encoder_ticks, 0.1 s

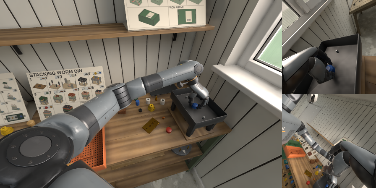R joints 9 60 41 132 137 -81 -21, 361 -205 440, 11 57 -82, 14 80 58, 24, tips 16 26 124, 25 67 124, 6 67 125, -13 40 66. L joints 64 27 -46 69 89 -74 -47, 649 -3 143, 1 -1 -100, -1 100 -1, 21, tips 17 -26 123, 25 -63 124, 6 -63 124, -14 -43 57. Torso joints 703. Base. Head 30 42. Camera 123 42 614, 64 37 -67, 50 -87 0
2152,2727,2516,3552,3604,1122,1809,24,16,26,124,25,67,124,6,67,125,-13,40,66,2777,2359,1530,2829,3057,1204,1511,21,17,-26,123,25,-63,124,6,-63,124,-14,-43,57,703,0,0,2048,2389,2526

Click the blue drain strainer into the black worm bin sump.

2152,2727,2516,3552,3604,1122,1809,24,17,26,124,25,68,124,6,66,125,-13,40,66,2777,2358,1530,2827,3056,1205,1510,6,20,-55,113,24,-47,118,6,-49,118,-13,-43,57,703,0,0,2048,2388,2526
